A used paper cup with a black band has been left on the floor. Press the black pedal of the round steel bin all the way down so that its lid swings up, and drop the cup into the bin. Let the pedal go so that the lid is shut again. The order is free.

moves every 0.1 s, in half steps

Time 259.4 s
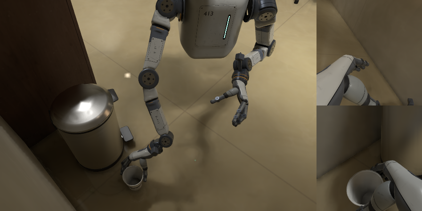C550 R467740352478574437405500533087t515494624i521600625m504593625r488593622l472597606e486659419 L556672387422539450447502584096t515512623i521394624m504394625r487393622l472396602e623670482

R503496502m500495500r500495500l501485503 L503502499
R520470505t500504501i500499500m499500500r500499500l500497502 L517516494503500495500
R539444508500498500500t500510502i500496501m500500499l500505500 L532532488506502490500
R565450516500490500500t500514502i500494501m500499500 L537536487507502488500
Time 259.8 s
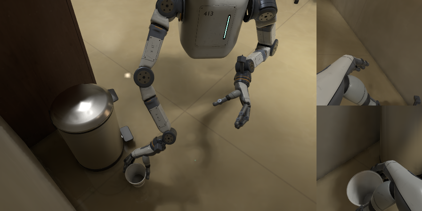C550 R471734353479575437405500532084t515497625i521598626m503593625r488590622l472591609e480657419 L560676385424543451447502585096t515512623i521394624m504394625r487393622l472396602e627669481

R588468523500482500500t500511501m501495500e490484490 L539536488510502487500
R601486528500476500500t500508501i500494501e510492487 L540536486511502485500
R604496527500472500500m500494500e522498485 L540538486512504484500
R604500527500470500500t500507501m500494500e530500485 L540538486511504481500
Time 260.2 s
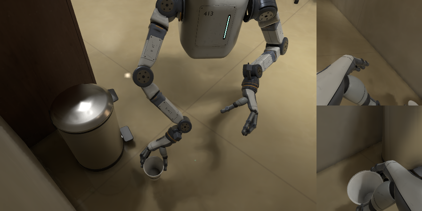C550 R492730359489575434401500516079t515500625i521596626m504592625r488590622l473591608e481655416 L569684383428554457449501586096t515512623i521394624m504394625r487393622l472396602e636665476

R602500526500470500500t500508501l500501500e538498482 L538538485511502481500
R602500526500472500500e544500484 L538536485512502484500
R602500526500472500500e547506490 L538538485512502484500
R598506526501476498500 L538538485512502484500
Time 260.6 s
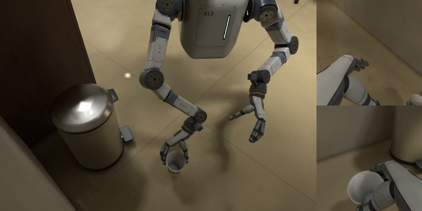C550 R515729364504575433400499494077t515501625i521595626m504591625r488590622l473592608e490655413 L578693380435567463451501587096t515512623i521394624m504394625r487393622l472396602e642661470

R592514525501480498500 L537536487509502484500
R572528518 L534532489506502490500
R555538513 L528528491505502491500
R536540509 L517516494
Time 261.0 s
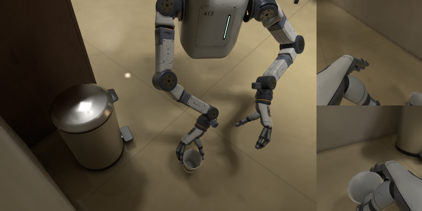C550 R532735368510575434401500485076t515502626i521595626m504591625r488590622l473592608e503660416 L586701377441574468453500588096t515512623i521394624m504394625r487393622l472396602e645658467

R519534506
R510522503500498500500
L500500500
hold
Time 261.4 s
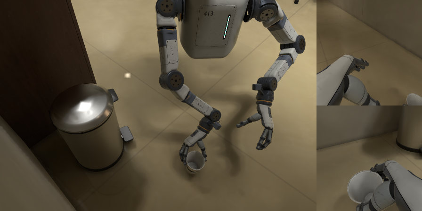C550 R535740369510574434401500484075t515502626i521594626m504591625r488590622l473592608e509662419 L586701377442575468453500588096t515512623i521394624m504394625r487393622l472396602e645657467

hold
R498502503t500503500i500499500m500498500
Rt500499500i500501500m500500501
R498502503t500497500i500502500m500502500r500502500l500502499
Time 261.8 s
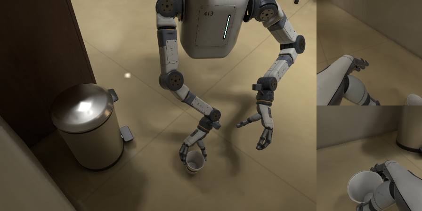C550 R535740369510575434401500484077t516501626i521595626m504591626r488590622l473592608e508663419 L586701377442575468453500588096t515512623i521394624m504394625r487393622l472396602e645657467

Rt500496500i500503500m500504500r500505500l500504498
R500500500t500491498i500505499m500515499r500516500l500511495
Rt500489497i500505499r500514500l500511495
Rt500491498i500507499l499507496
